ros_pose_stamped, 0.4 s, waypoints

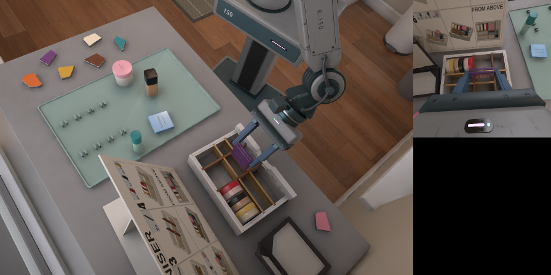R 572 262 118, 62 -19 -76, -31 -95 -2, 55. Camera 904 291 721, -44 -18 -88, -60 78 14
pose: {position: {x: 0.5719, y: 0.2618, z: 0.1181}, orientation: {x: 0.925, y: -0.149, z: 0.345, w: 0.047}}
gripper: {position: 0.0550}

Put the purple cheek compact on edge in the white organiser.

pose: {position: {x: 0.5746, y: 0.2574, z: 0.1086}, orientation: {x: 0.925, y: -0.151, z: 0.345, w: 0.052}}
gripper: {position: 0.0450}
